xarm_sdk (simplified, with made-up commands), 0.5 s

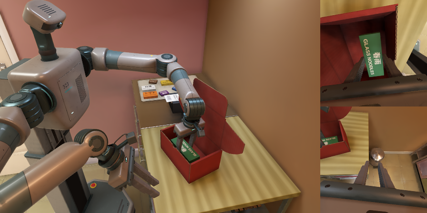R 551 -350 1151, 60 13 -79, 21 -98 0, 30. L 628 -18 1014, -11 14 -98, -78 -62 0, 59. Base. Camera 651 -756 1745, -15 81 -56, 99 17 -2
right.set_servo_cartesian([551.4, -350.3, 1151.3, -179.9, -37.8, 11.9])
right.set_gripper_position(202)
left.set_servo_cartesian([628.1, -18.0, 1014.1, 179.9, 10.1, -51.7])
left.set_gripper_position(391)
base.move(0.0, 0.0, 0.0)

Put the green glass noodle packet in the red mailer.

right.set_servo_cartesian([550.9, -350.3, 1151.6, -180.0, -37.8, 11.9])
left.set_servo_cartesian([627.6, -18.8, 971.0, 180.1, 10.0, -51.7])
left.set_gripper_position(375)
base.move(0.0, -0.1, 0.0)
